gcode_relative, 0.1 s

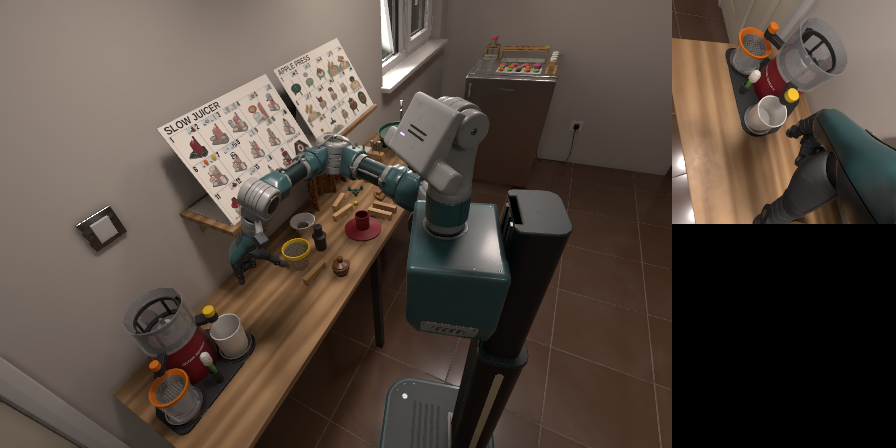R 482 8 1047, -19 -16 -97, 87 43 -24, 70, tips 15 -12 123, 16 102 125, 6 44 75, -10 40 66, -22 39 60. Base. Camera 83 505 1661, 26 -73 -63, -96 -25 -12

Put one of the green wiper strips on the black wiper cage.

G91 G1 X-0.3 Y-0.4 Z0.1 A0.0 B0.0 C0.0 S70.3
M100 (base) -2.5 -6.1 0.0
